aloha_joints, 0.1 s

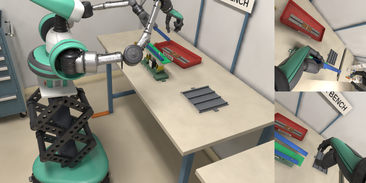R joints 96 18 -37 69 41 -105 26, 637 -157 1201, 0 1 -100, 100 -1 0, 32, tips 15 23 124, 24 70 125, 6 70 125, -10 40 66, -22 39 60. L joints 106 43 -87 75 123 -54 90, 646 71 1138, -2 -98 -18, -65 -12 75, 0, tips 15 -41 123, 23 -52 125, 6 -57 125, -10 -43 56, -22 -42 51. Torso joints 233. Base. Camera -112 -1315 1750, 34 74 -58, 91 -41 2
[1.850, 0.750, -1.522, 1.304, 2.154, -0.941, 1.578, 0.00, 0.015, -0.041, 0.123, 0.023, -0.052, 0.125, 0.006, -0.057, 0.125, -0.010, -0.043, 0.056, -0.022, -0.042, 0.051, 1.679, 0.319, -0.643, 1.208, 0.708, -1.839, 0.461, 0.33, 0.015, 0.023, 0.124, 0.024, 0.070, 0.125, 0.006, 0.070, 0.125, -0.010, 0.040, 0.066, -0.022, 0.039, 0.060, 0.233, 0.000, 0.000, 0.000]

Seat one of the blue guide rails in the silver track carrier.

[1.848, 0.751, -1.520, 1.305, 2.156, -0.940, 1.578, 0.00, 0.015, -0.068, 0.109, 0.021, -0.044, 0.122, 0.004, -0.031, 0.106, -0.010, -0.042, 0.056, -0.022, -0.042, 0.051, 1.727, 0.224, -0.719, 1.128, 0.707, -1.798, 0.531, 0.33, 0.015, 0.023, 0.124, 0.024, 0.070, 0.126, 0.006, 0.070, 0.126, -0.010, 0.040, 0.065, -0.021, 0.039, 0.060, 0.233, 0.000, 0.000, 0.000]
